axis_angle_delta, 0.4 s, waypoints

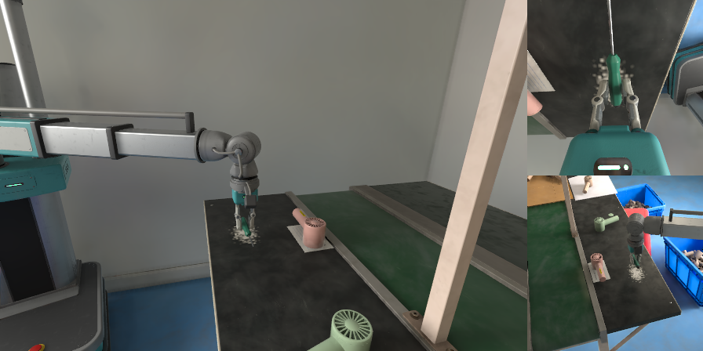R 636 624 794, 0 0 -100, -29 -96 0, 17. Camera 1156 355 1112, -81 50 -31, 52 85 1

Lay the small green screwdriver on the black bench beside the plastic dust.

position: -12.3 7.7 0.0; rotation: 0.53 0.84 0.14 0.2; gripper: 0.7
